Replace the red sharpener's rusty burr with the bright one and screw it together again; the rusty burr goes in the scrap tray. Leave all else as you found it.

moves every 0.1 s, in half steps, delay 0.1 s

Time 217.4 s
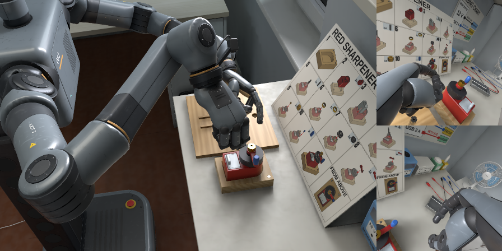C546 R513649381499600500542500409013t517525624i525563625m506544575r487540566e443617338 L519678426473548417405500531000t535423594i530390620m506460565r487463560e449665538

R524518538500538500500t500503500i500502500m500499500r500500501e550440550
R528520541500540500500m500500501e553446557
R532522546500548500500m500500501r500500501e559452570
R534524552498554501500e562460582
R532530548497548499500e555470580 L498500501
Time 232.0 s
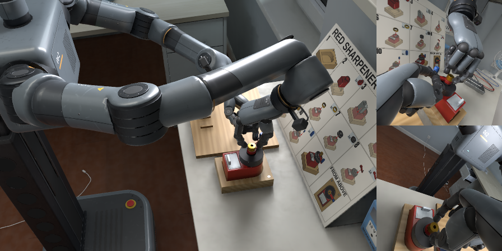C546 R527673400501600500414501551009t517528624i525564625m506544564r487542558e469613365 L516680416472547416405501532000t535423594i529390621m506460565r487463560e451666533

R501494497502610499500i500501500m500500509r500498507
R501496497502612499500i500501500r500499505
R501498496502612499500m500501504r500500504e424474425
R501498496502612499500r500500502
R499498496501610497500
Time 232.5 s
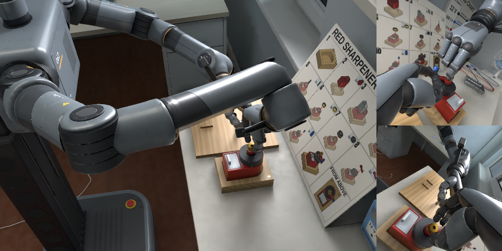C546 R528672399500600499500501600010t517528624i525564625m506544574r487540566e451607346 L516680416472547417405501532000t535423594i529390621m506460565r487463560e451666533

R497498497501602497500m500500501e424474455
R497498499503588497500
R498498501501580497500
R496500501502574499500
R496498501501572497500
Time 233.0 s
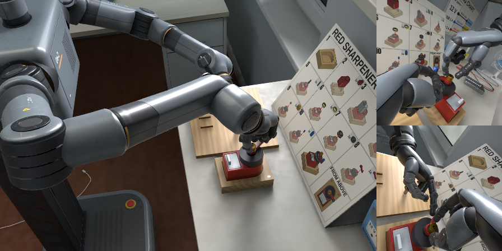C546 R528672398499600500574501567010t517528624i525564625m506544575r487540566e436603338 L515680416472547416405501532000t535423594i529390621m506460565r487463560e450666533

R496500501501570497500
R494500502499574498500e496498499
R496500501500582500500
R499498503499588498500
R498500501500598500500
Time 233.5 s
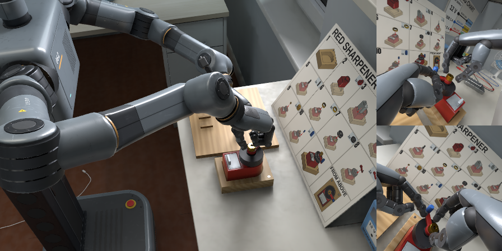C546 R527672398500600500600500499010t517528624i525564625m506544575r487540566e437603338 L515680416472547416405501532000t535423594i529390621m506460565r487463560e451666533

R496500501500608500500e563482545
R496502501498610501500
R498502501498612501500
R497506503498612501500e575484579
R497508503498610501500e569484586
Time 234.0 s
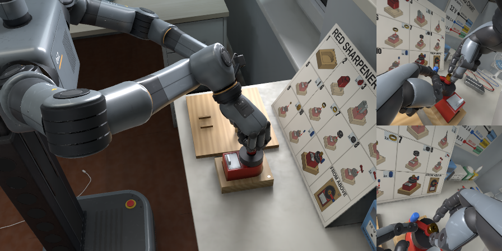C546 R526673398501600502551501414010t517528624i525564625m506544575r487540566e455599354 L515680416472547416405501532000t535423594i529390621m506460565r487463560e451666533

R497508503496606501500e560492583
R498508505499592503500e547504566
R498504505499554503500
hold
R497500499501502502500
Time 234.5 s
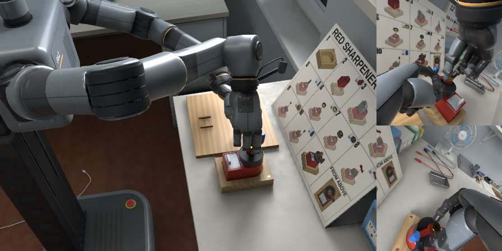C546 R526674399501600500490500400010t517528624i525564625m506544575r487540566e465599367 L516680416472547416405501532000t535423594i529390621m506460565r487463560e450666533

hold
Rt500504500i500497500
R500500500t500505500i499496500
R499500498t500505500i499496500
Rt501502500i500499500
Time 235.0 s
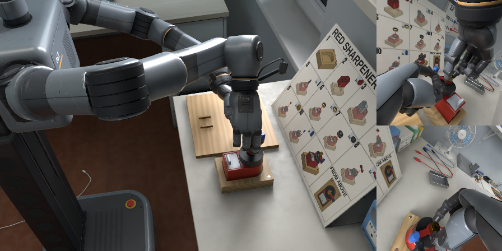C546 R526674399500600501490501400006t516531624i525562625m506544575r487540566e465599366 L516680416472547416405501532000t535423594i529390621m506460565r487463560e451666533

R499500498500490500500t501508498i499494498m500500499r500500499
R499500498500458500500t502514495i499488495m500500497r500500497
R501500496500424500500t502516494i499486494
R501498496500406500500t502515495m500500497r500500497e452494439 Li500499499
R499498498500398500500t503515495i499486495m500500497r500500497
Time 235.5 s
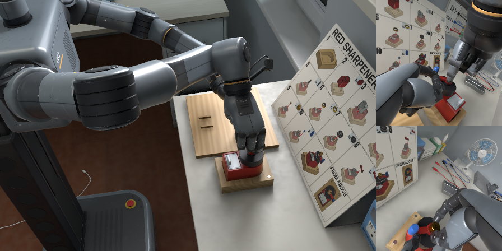C546 R526674398500600500538500407003t516533623i525561624m506544572r487540563e459598358 L516680416472547416405501532000t535423594i529391621m506460565r487463560e450666533

R500498500502396499500m500500497r500500497
R500500500502394499500i499485495m500500497r500500497e427514428
R502498499502394499500
R503498501502394499500m500500497r500501497
R503498501502396499500
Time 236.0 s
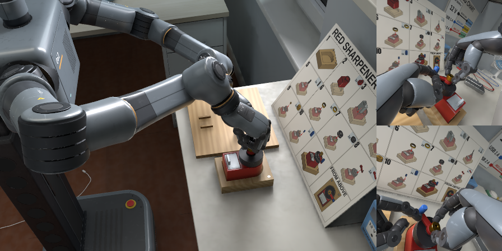C546 R527674398499600499598501480003t515533623i525561625m506544567r487541559e441602341 L515680416472547416405501532000t535423594i530390620m506460565r487463560e451667533

R503498501502402499500m500500497
R504496501501414497500r500501499e474498488
R504498501502424499500
R504498501502430499500m500501499r500501499
R503498501502432499500
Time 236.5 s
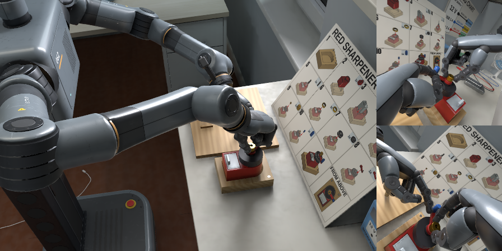C546 R527674398500600499583500556003t515533623i525561625m506544564r486542557e435602338 L515680416472547416405501532000t535423594i530390620m506460565r487463560e451666533

R503498501500432500500
R503498503498428501500e533522509
R501500504498418501500
R499500504501406502500
R499498504501398502500
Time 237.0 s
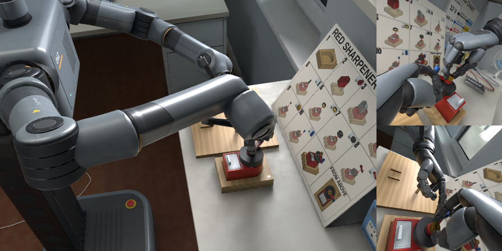C546 R528674399502600499524500597004t515533623i525561625m506545564r486543556e446607342 L515680416472547416405501532000t535423594i530390620m506460565r487463560e451666533

R499500504501396502500 Li500500501
R498500505498396501500
R497500503498394501500
R497498503498394501500t505515496e568520575
R496500501496396501500e558510577 Li500501500
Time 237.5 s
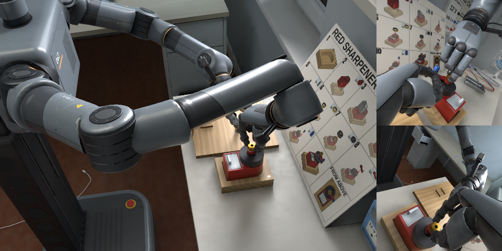C546 R528674400502600502433500574004t516532623i525561625m506545564r486543556e464614358 L516680416472547416405501532000t535423594i529390621m506460565r487463560e451666533

R496500501496394501500e543506572
R494498500496394501500 Li500499499
R495498498496400499500e522500543
R495500498496410499500e512484534
R497498497496442499500
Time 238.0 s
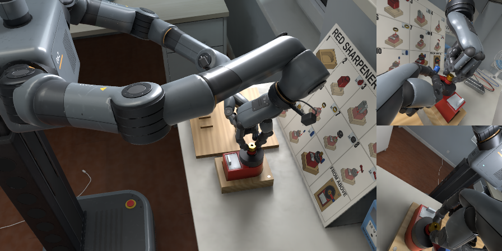C546 R526674400501600503400501490004t517532623i525561625m506545564r486543556e472614371 L516680416472547416405501532000t535423594i529390621m506460565r487463560e451667533

hold
hold
R499500498
hold
Rt501510497i499490497
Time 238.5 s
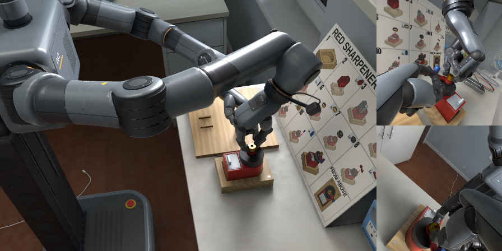C546 R526674400501600501402501481004t517532624i525561625m506545564r486543556e472613372 L516680416472547416405501532000t535423594i530390621m506460565r487463560e451667533

R500500500500498500500t500502499i500498499
Rt500499500i500501500
Rt501499500i500501500
R500498500500510500500t501498500i500502500
R500494500500546500500i500502500e498494494
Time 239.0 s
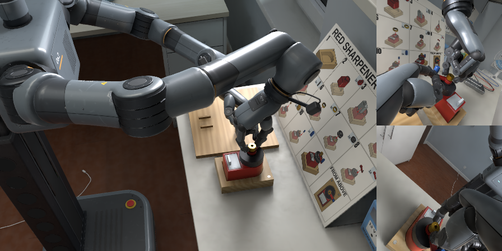C546 R526674400500600501401501483008t517530624i525563625m506545564r486543556e472613372 L515680416472547416405501532000t535423594i530390621m506460565r487463560e451667533

R502492499500582500500
R504492499500600500500i500500499
R504494499500606500500t500499500i500499500m500499503r500499503e472490451
R503494497500606500500i500500501m500499507r500498506
R501494497502606499500i500501501m500499507r500498506e450478431
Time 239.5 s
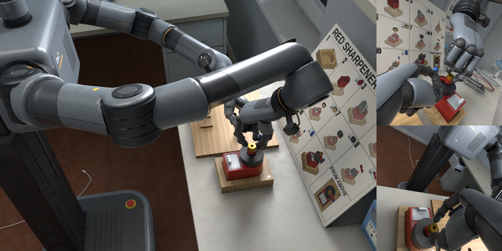C546 R527672400501600500424501566009t517528623i525564625m506544567r487541559e467611362 L516680416472547416405501532000t535423594i530390621m506460565r487463560e451666533

R501496497502606499500m500500506r500499506
R501498496502606499500m500500504r500500504
R501498496502606499500m500500503r500500503e423474434
R499498496501606497500m500500502r500500502
R499498496501602497500
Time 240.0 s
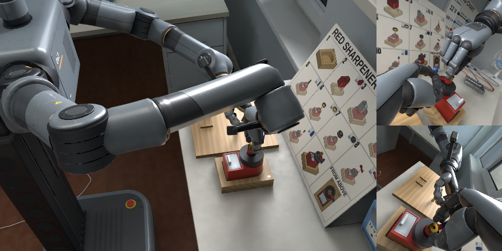C546 R528672398500600499513501599010t517528624i525564625m506544574r487540566e448605345 L516680416472547417405501532000t535423594i530390621m506460565r487463560e451667533

R497498497501596497500e432476465
R497498499501586497500
R496498501501574497500
R497500503501570497500
R497500503501570497500
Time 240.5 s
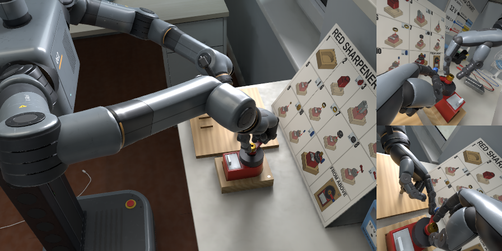C546 R527672398500600499580501560010t517528624i525565625m506544575r487540567e435601338 L515680416472547416405501532000t535423594i530390621m506460565r487463560e451667533

R496498501501570497500e490496497
R496500501501574497500
R497500503502586499500
R496502501500596500500
R498500501500602500500e553478540
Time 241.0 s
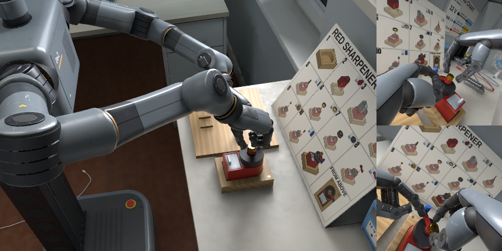C546 R527672398500600500599500488010t517528624i525565625m506544575r487540567e438600340 L515680416472547417405501532000t535423594i530390621m506460565r487463560e451666533

R498500501500604500500
R498500501498606501500
R496502501498606501500e571478574
R497504503498606501500
R497506503499606503500
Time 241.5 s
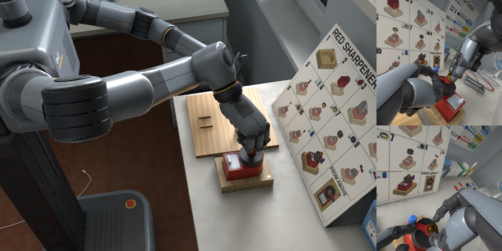C546 R526672398501600501545500411010t517528624i525565625m506544575r487540567e456595357 L515680416472547416405501532000t535423594i530390621m506460565r487463560e451666533

R498510505499602503500e555502576
R498510505499590503500e545506565
R498504505499554503500
R497502503501520502500
hold
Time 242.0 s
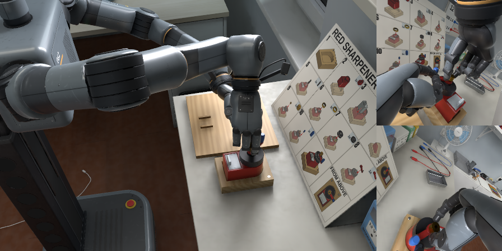C546 R526674399500600501484501401010t517528624i525565625m506544575r487540567e465596369 L516680416472547416405501532000t535423594i530390621m506460565r487463560e451666533

hold
R499500498t500503500i500496500
R501500497t500505500i500494500
Ri500493500
R500500500501492502500t500501500i500497499
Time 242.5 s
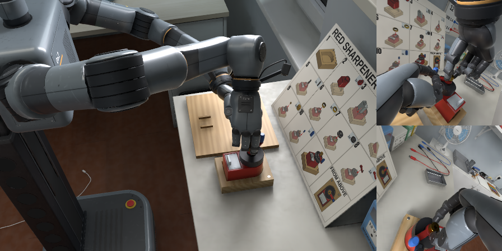C546 R526674399500600501484501401006t517530624i525561626m506544575r487540567e465596369 L516680416472547416405501532000t535423594i530390621m506460565r487463560e451666533

R499500498501460502500t501507498i500493497m500500499r500500499
R501500497500428500500t501513496i499487495m500500497r500500497
R499498496499408498500t502517495i499484494e455492442
R499498498500398500500t502515495m500500497r500500497
R500498500502394499500t503516495i499484494m500500497r500500497
